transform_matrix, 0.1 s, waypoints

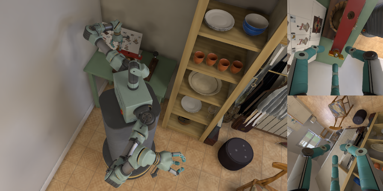R 84 -539 622, 79 -27 -56, 26 96 -11, 30, tips 0 -23 147, 20 11 147, -20 11 147. L 108 666 274, 1 0 -100, 16 -99 0, 62, tips 0 38 147, 35 -20 147, -33 -19 146. Base. Camera -256 -749 1713, 23 50 -84, 94 -34 6
right matrix: -0.564 0.255 0.785 0.084 0.055 0.960 -0.273 -0.539 -0.824 -0.111 -0.556 0.622; gripper: 0.030; thumb: 0.000 -0.023 0.147; index: 0.020 0.011 0.147; middle: -0.020 0.011 0.147
left matrix: 0.987 0.160 0.008 0.108 0.160 -0.987 -0.002 0.666 0.007 0.003 -1.000 0.274; gripper: 0.062; thumb: 0.000 0.038 0.147; index: 0.035 -0.020 0.147; middle: -0.033 -0.019 0.146
base: 0.000 0.000 0.000

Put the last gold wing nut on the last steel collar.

right matrix: -0.566 0.255 0.784 0.084 0.057 0.961 -0.272 -0.539 -0.823 -0.109 -0.558 0.622; index: 0.020 0.012 0.147; middle: -0.020 0.012 0.147
left matrix: 0.807 0.591 -0.013 0.192 0.591 -0.807 0.003 0.614 -0.009 -0.011 -1.000 0.312; gripper: 0.060; thumb: 0.000 0.039 0.147; index: 0.034 -0.019 0.147; middle: -0.034 -0.019 0.147
